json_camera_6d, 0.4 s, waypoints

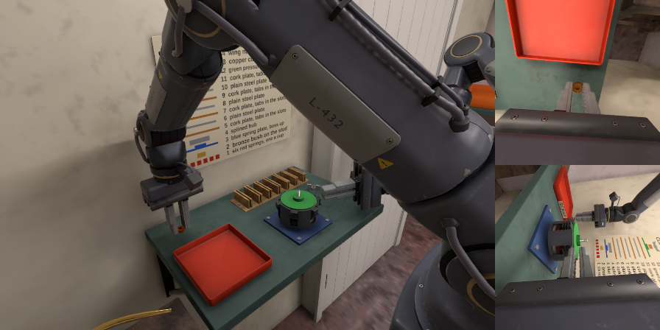R 184 63 621, -98 20 -6, -16 -88 -44, 6. L -148 130 585, 3 90 44, -78 29 -55, 16. Base. Camera 408, -4 -90 -43
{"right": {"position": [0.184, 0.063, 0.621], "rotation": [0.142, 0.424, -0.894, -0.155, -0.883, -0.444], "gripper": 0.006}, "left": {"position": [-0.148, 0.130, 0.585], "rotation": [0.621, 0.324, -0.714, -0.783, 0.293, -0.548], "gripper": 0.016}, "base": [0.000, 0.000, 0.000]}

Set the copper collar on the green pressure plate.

{"right": {"position": [0.184, 0.063, 0.621], "rotation": [0.142, 0.424, -0.894, -0.156, -0.883, -0.444], "gripper": 0.008}, "left": {"position": [-0.014, 0.066, 0.583], "rotation": [0.621, 0.321, -0.715, -0.783, 0.294, -0.548], "gripper": 0.000}, "base": [0.000, 0.000, 0.000]}
